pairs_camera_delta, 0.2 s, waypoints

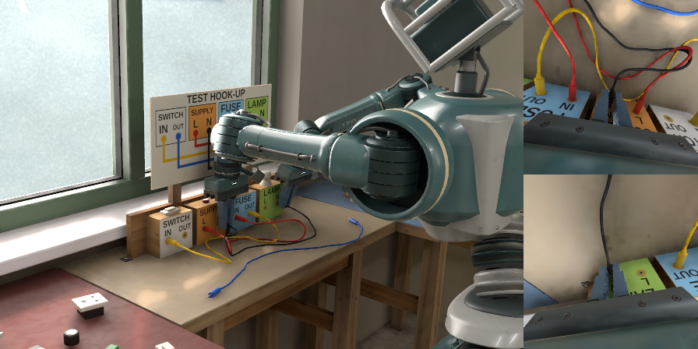R 62 76 1721, -27 86 42, -63 17 -76, 10. L -88 118 1549, -4 96 28, -64 19 -74, 10. Base. Camera 554, 3 -97 -25

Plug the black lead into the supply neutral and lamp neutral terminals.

R: position x=-5 y=-3 z=+4 rotation rx=+0.7 ry=+0.2 rz=+1.5 grip=-10 | L: position x=-9 y=-2 z=+4 rotation rx=+0.8 ry=-0.8 rz=+0.9 grip=-10 | base forward=+0 left=+0 turn_left=+0.0
